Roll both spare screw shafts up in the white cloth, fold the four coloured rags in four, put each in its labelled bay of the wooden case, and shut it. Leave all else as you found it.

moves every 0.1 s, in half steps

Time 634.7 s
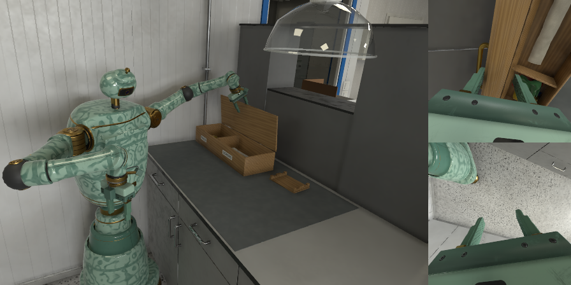C520 R424652470500600500587500451068e353609457 L550610711541588524423547458061e459588702

L480500490498500502500
L480500490498500502500
L480502490498500502500
L480502490
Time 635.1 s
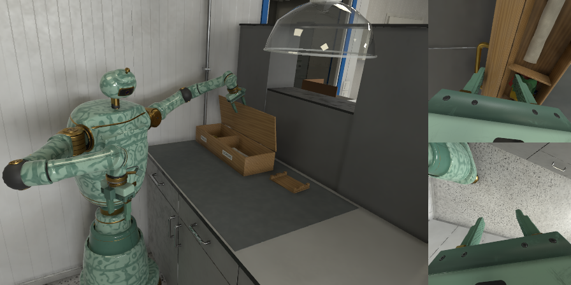C520 R424652470500600500587500451068e353609457 L545610709540589522422546457061e457590704

L480502490500500502500
L480502490498500502500
L482502490498500502500
L486502492
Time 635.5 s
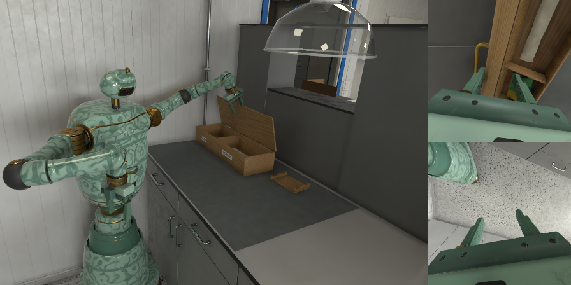C520 R424652470500600500587500451068e353609457 L542611707539589522422545457061e456593706

L490502494500500502500
L492502496e492492502
hold
hold
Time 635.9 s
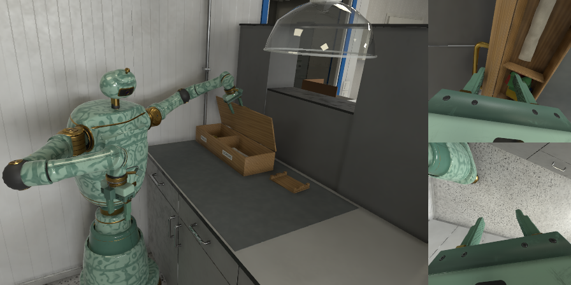C520 R424652470500600500587500451068e353609457 L540611706539590522422545457061e454592707

hold
L496490498498500502497
L492480496498500502494
L490470496
